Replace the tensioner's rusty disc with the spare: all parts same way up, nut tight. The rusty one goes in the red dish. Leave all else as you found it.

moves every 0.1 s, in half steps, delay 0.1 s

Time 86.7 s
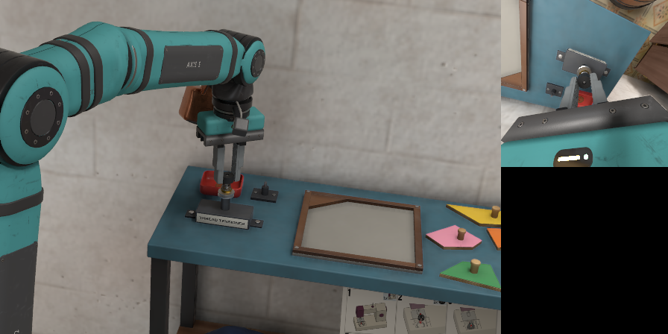C526 R502675586500600500405500469022

R498496496500642500500
R498496496500642500500
R498496496500640500500
R498496496500640500500
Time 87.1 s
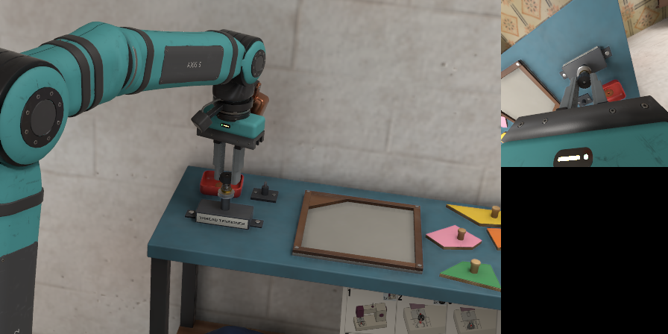C526 R502675586500600500414500550022

R498496496500642500500
R497496497500642500500
R497496497500642500500
R497496497500640500500
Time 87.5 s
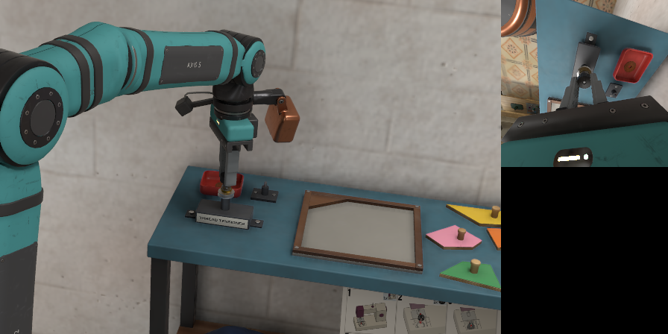C526 R502675586500600500479500598022

R497496497500640500500
R497496497500640500500
R497496497500642500500
R497496497500642500500
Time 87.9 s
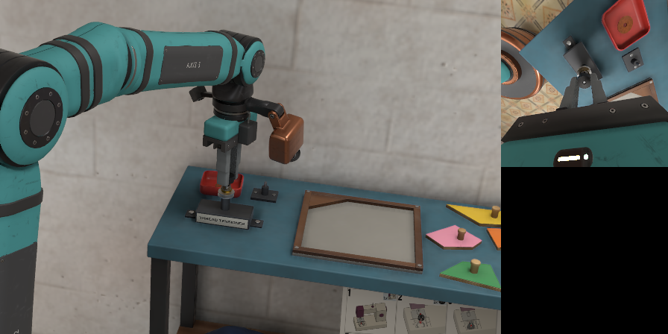C526 R502675586500600500558500581022

R497496497500642500500
R497496497502638501500
R498496499502622501500
R498496499502600501500
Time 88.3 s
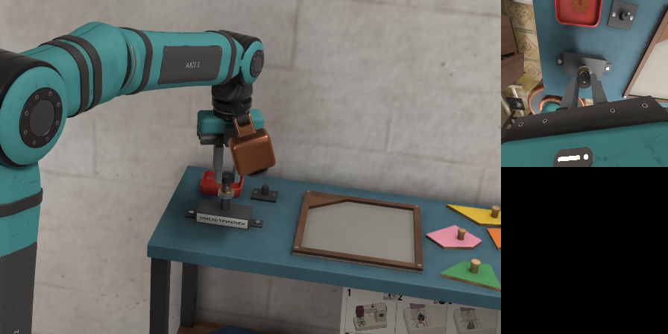C526 R502675586501600500599499511022

R498496499502562501500
R498496499502532501500
hold
hold
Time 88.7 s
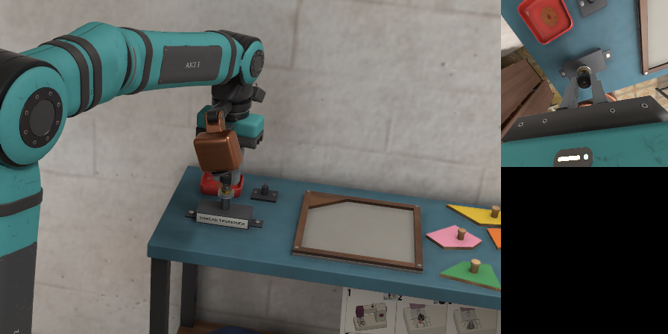C526 R502675586500600500594500466022

hold
R498496499500466500512
R498496499500432500500
R498498499500394500500
